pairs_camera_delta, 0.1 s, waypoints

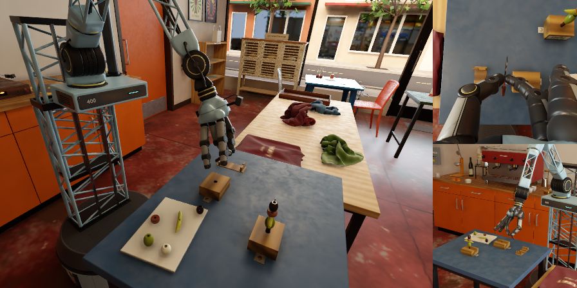R 41 15 741, 36 91 22, -44 38 -82, 0, tips 0 -12 176, 30 105 172, 0 9 178, -30 102 173. Camera 472, 6 -89 -46

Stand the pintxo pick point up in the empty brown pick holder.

position x=-12 y=-1 z=-19 rotation rx=-4.0 ry=+4.1 rz=-8.5 thumb thumb_x=+0 thumb_y=+6 thumb_z=-2 index index_x=+0 index_y=+6 index_z=-4 middle middle_x=+0 middle_y=-9 middle_z=-3 ring ring_x=+0 ring_y=+0 ring_z=+0
